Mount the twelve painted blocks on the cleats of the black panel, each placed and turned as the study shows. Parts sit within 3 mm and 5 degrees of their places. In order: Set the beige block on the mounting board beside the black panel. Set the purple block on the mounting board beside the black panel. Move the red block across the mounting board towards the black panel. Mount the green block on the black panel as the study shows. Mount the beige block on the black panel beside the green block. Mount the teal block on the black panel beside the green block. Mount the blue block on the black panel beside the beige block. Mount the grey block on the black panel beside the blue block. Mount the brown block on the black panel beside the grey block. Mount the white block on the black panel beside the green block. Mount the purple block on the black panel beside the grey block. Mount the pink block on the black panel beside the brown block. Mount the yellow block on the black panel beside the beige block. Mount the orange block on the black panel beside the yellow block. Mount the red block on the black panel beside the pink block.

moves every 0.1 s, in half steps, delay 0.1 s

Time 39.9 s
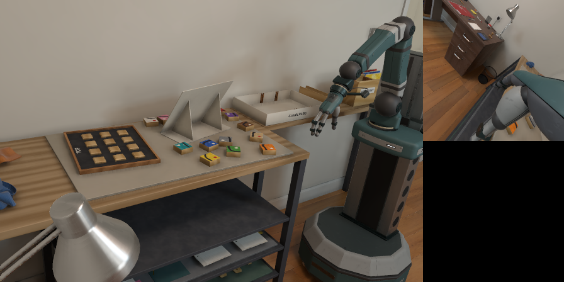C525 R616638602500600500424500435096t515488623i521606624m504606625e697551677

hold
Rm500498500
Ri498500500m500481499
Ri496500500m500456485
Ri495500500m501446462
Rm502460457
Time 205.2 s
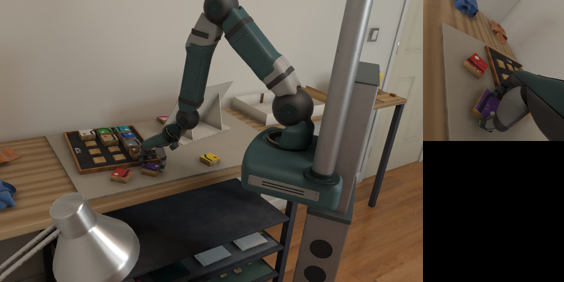C525 R460669564499600508405497531033t515513624i515578625m507545562e507532547

R506502506465552519500
R506502506465552524500
R507502505468552529500
R509504504469550535500
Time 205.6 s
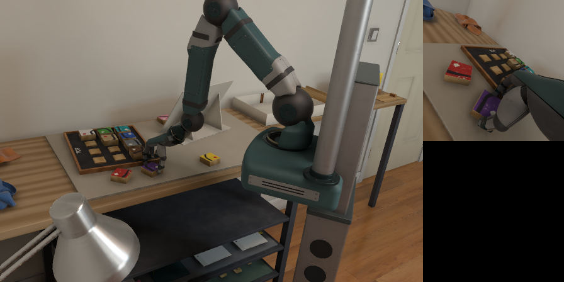C525 R460669565481597485427496568033t515513624i515578625m507545562e507533549

R508506502470548542500
R508506502473542542500
R507506501481530536500
R505502502488518525500
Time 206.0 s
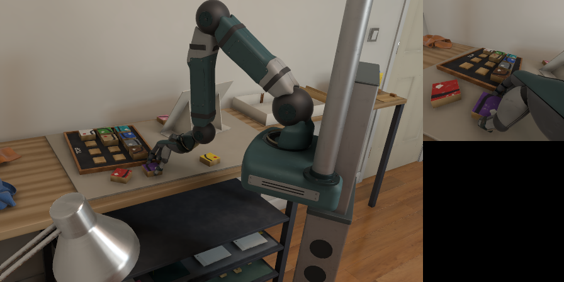C525 R461670565448582477454496589033t515513624i515578625m507545562e502540554

R501486502494510515500
R493468508
R472454524501500497500
R449450544503498494500
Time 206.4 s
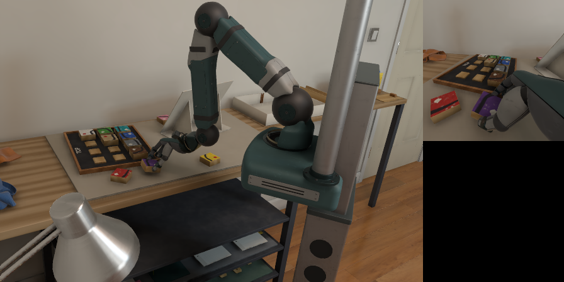C525 R460665566440577478461496592033t515513624i515578625m507545562e502541555

R428464560504498491500
R413482573506498490500
R408494581506498490500
R410498582505498488500
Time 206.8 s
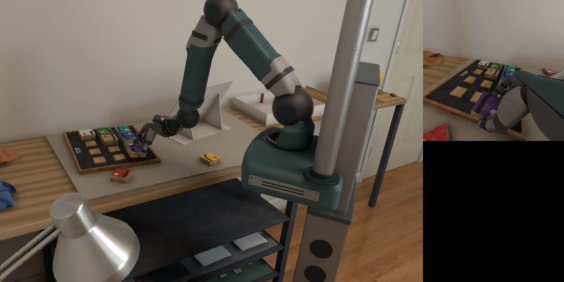C525 R443659580445581479459495591033t515513624i515578625m507545562e508535554

R413498578505496488500
R419498572504496491500
R440498556503498494500
R464500538503498496500
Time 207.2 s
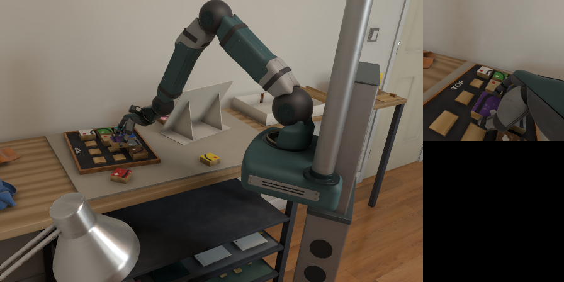C525 R427659594452585480457496590033t515513624i515578625m507545562e504540558

R486498519
R497500506
hold
hold
R501518502501502502500
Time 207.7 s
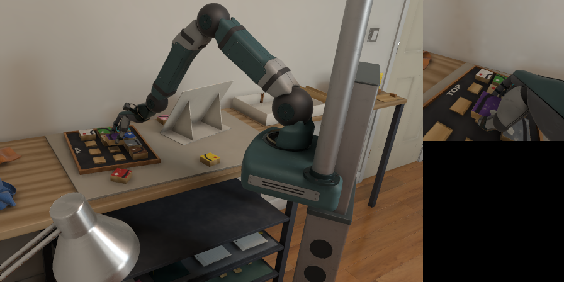C525 R422659599454587481456496590033t515513624i515578625m507545562e503543559

R499532503499502503500
R499532503
R498522501
R500514500
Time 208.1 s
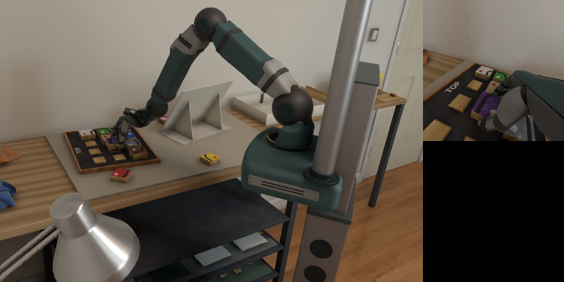C525 R421664599452586481457496590033t515513624i515578625m507545562e501546561

R500510500
R500510500
R500508500
R500506500
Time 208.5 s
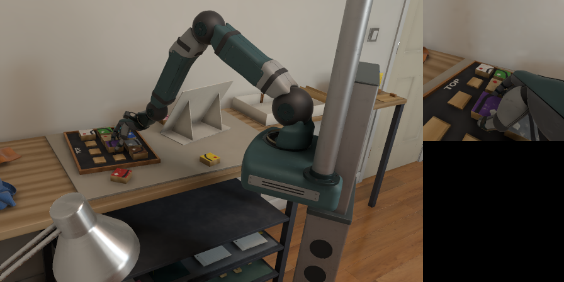C525 R421667599452586481457496590033t515513624i515578625m507545562e500549561

R500504500t500509499i501492499
R502502499t500503500i500497500
R501500497t500499500i500501500
R501500497t500497500i500503500
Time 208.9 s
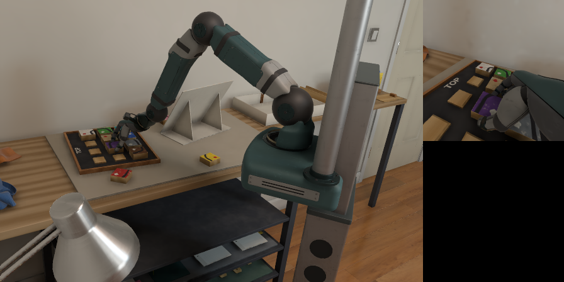C525 R421667599452586481457496590034t515513624i515579625m507545562e500549561

Rt500496500i500503500
hold
Rt500499500
hold
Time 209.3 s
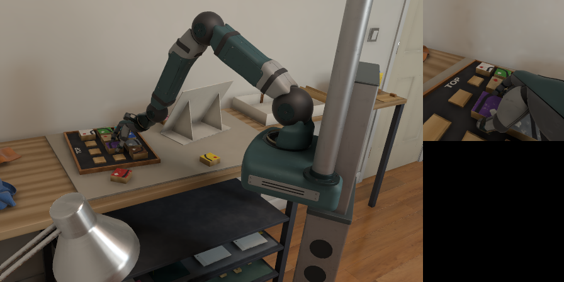C525 R422667599452586481457496590039t515509624i515582626m507545562e500549561

R500498500i500501500m500499503
R500486500t500501500m500499506
R501474502t500497500i500505500
R508470514503500496500m500500506
R515472531505500493500m500500506
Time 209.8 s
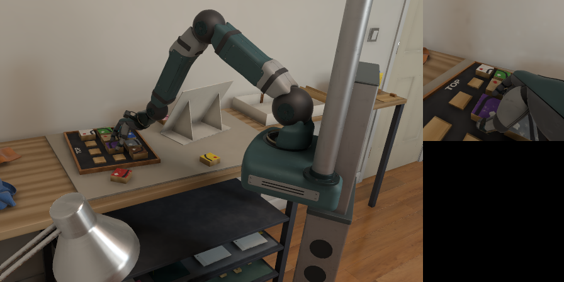C525 R422665599452586481457496590040t515509624i515584626m507544567e501547561

R526484559507500487500
R535494584511498483500m500500503
R543498598512498480500
R546498605511496478500
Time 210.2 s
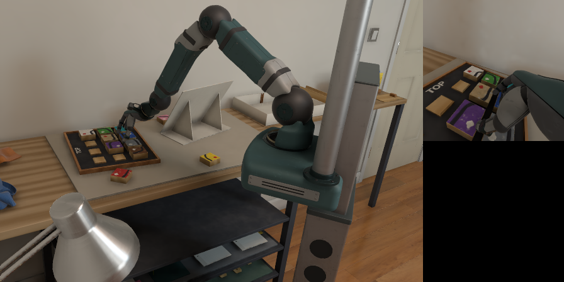C525 R427661611460591485455495589044t516507624i515587626m507544573e505545564

R547498606511496478500
R547498606509496479500
R548500608509494479500
R548498608508492477500
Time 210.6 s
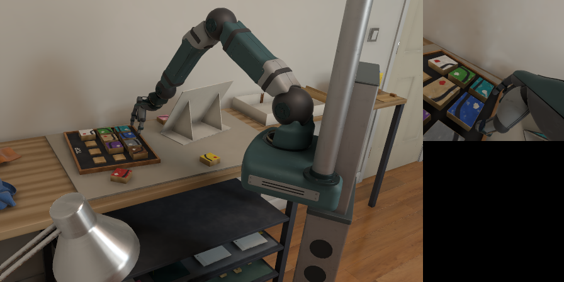C525 R437661633476597491452496588044t515506624i515587626m507544574e510547573

R548498608506492478500
R548498608505492479500
R549500605505492479500
R549500605505490481500
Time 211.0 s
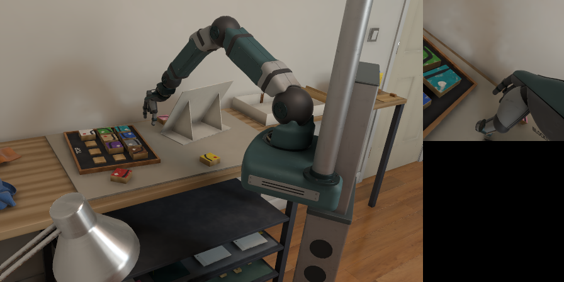C525 R447661656492600495447500585044t515506624i515587626m507544574e514555583

R545500603504490482500
R542500593502490483500
R532500569502492487500
R521498546502494492500
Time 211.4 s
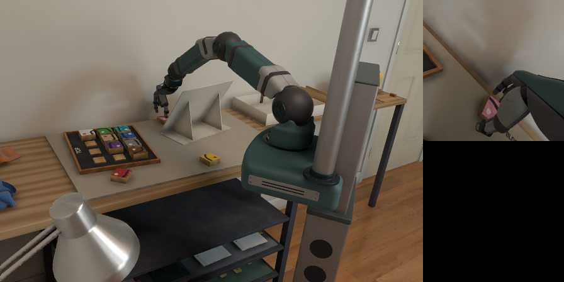C525 R457661678507600497441507580044t515506624i515587626m507544574e518569592

R510498522
hold
hold
hold
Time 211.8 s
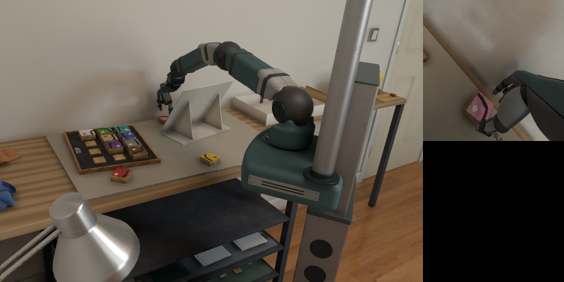C525 R460661684511599498439508579044t515506624i515587626m507544574e519575594

R498514501
R497530499500498500500
R497536499
R498532501500500500500t499505500i500496500
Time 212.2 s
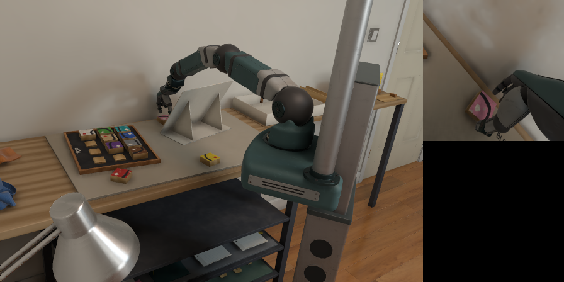C525 R460665684511599498438508578044t515506624i515587626m507544574e518578595

R500524500
R500516500t500505500i500496500
Rt500504500i500496500
R500502500i500495500
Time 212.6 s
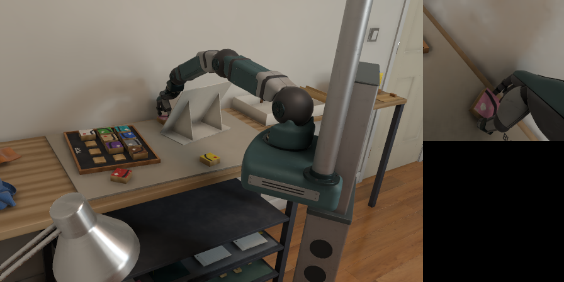C525 R460670684511599498439509578037t515511624i515583626m507544574e518582595

Rt500503500i500495500
Rt501500500i500499500
Rt501504500i501496500m500500499
Rt501509499i501492499m500500497
R500498500t500511499i501490499
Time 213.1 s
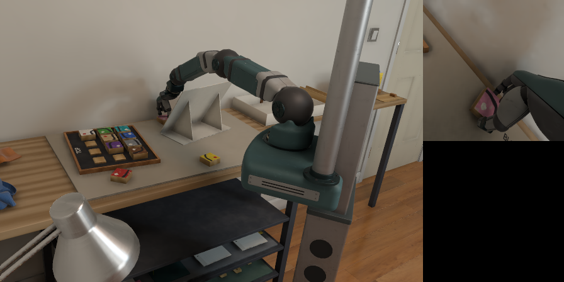C525 R460670684511599498439508578035t515512624i515580626m507544574e518582595

R500484500m500500497
R500468496498502501500t500511499i501489499m500500497
R495444482493510504500m500500497
R488428466485520506500m500500497
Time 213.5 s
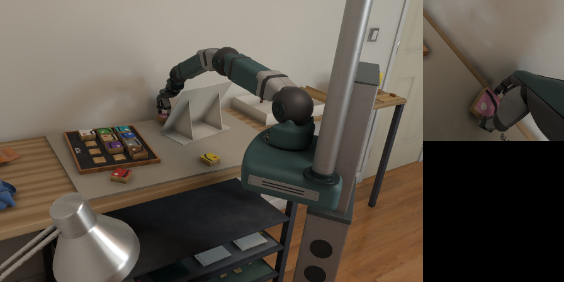C525 R460667684511599497439509579033t515514624i515579625m507544570e518579595

R482438443473534508500
R476460424465546510500m500500497
R476480415462552510500
R478494411463556507500m500500497
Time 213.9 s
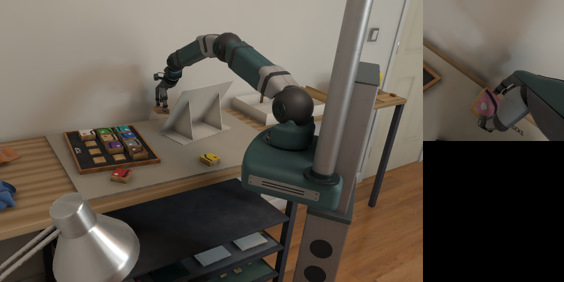C525 R456654672501598478458520589033t515514624i515579625m507544566e517566590

R481500408465556503500
R484502408466558501500
R488502408469558497500m500501499
R490502407472558495500
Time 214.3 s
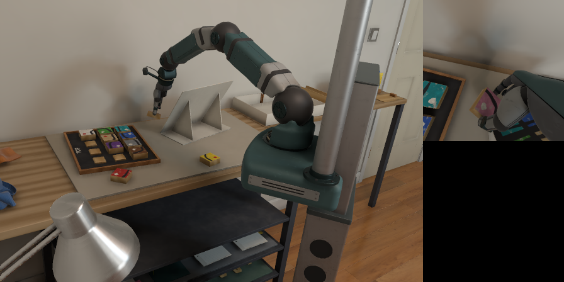C525 R452653654486590459491540591033t515514624i515579625m507544564e514558584

R492502406475558491500
R495500404474558487500
R498500405478558485500
R501500406480556481500
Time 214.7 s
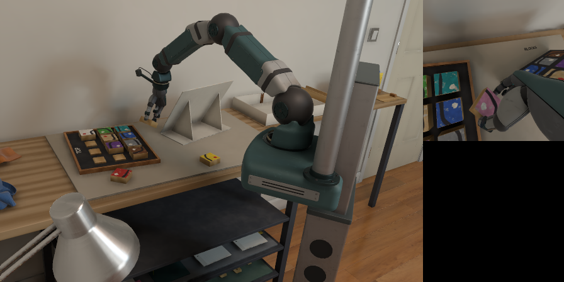C525 R449653631468581451536558573033t515514624i515579625m507545563e512550577

R504500404484556479500
R507500405486556475500
R509498404490552474500
R510498403493550472500
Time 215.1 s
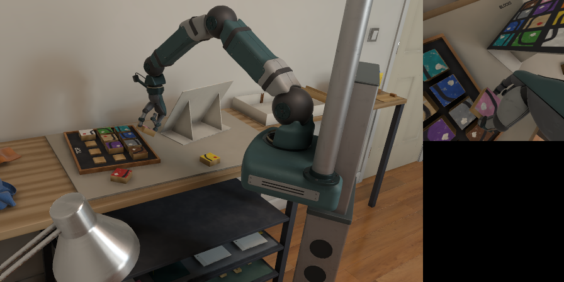C525 R450654610460581457570557543033t515514624i515579625m507545563e509544569

R513500404496550468500
R516498404499548466500
R519498403506546465500
R520500404510544465500
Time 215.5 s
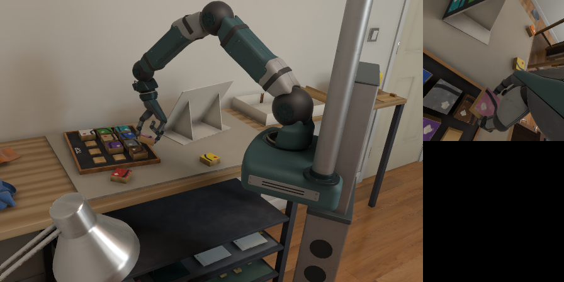C525 R452654592464588468589542515033t515514624i515579625m507545563e505541560

R522506408512540464500
R523516417514534467500
R519534439512524475500
R512550464507514484500
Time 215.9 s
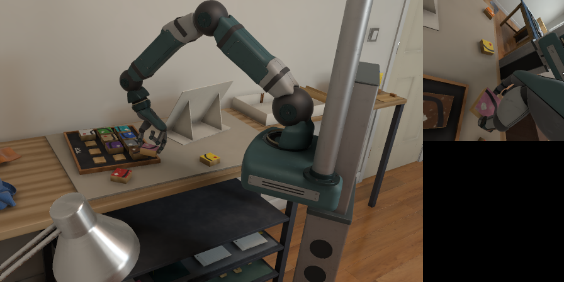C525 R458655570482598487598516484033t515514624i515579625m507545563e500540550

R506558485502506492500
R501556497501502497500
R499542503
R501526502t501509499i500492499
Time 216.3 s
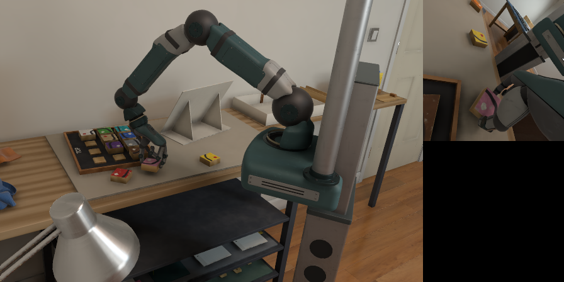C525 R460665565490599492597509478033t515514624i515579625m507545563e494548549

R501512502t500503500i500497500
Rt500499500i500501500
Rt500497500i500503500
Rt500495500i500505500
